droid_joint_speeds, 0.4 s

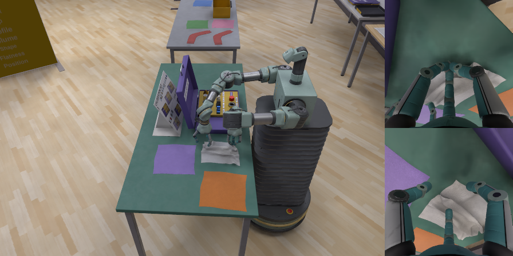R joints 92 -6 -110 63 -105 86 33, 542 86 42, 1 1 -100, -99 -14 -1, 76, tips 0 -46 147, 40 23 146, -40 23 147. L joints 103 21 -125 129 -121 71 -121, 358 95 34, 3 1 -100, -88 47 -2, 1, tips 0 10 146, 6 -2 148, -8 -3 146. Torso joints 332. Base. Camera 475 1464 1354, 8 -75 -66, -100 -7 -4

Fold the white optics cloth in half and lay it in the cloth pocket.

[0.01, -0.01, 0.00, -0.01, -0.02, 0.00, 0.12, 0.46, 0.000, 0.000, 0.000, 0.000, 0.000, 0.000, 0.000, 0.000, 0.000, 0.00, 0.00, 0.00, 0.00, 0.00, 0.00, 0.00, 0.72, 0.000, 0.000, 0.000, 0.000, 0.000, 0.000, 0.000, 0.000, 0.000, 0.000, 0.000, 0.000, 0.000]
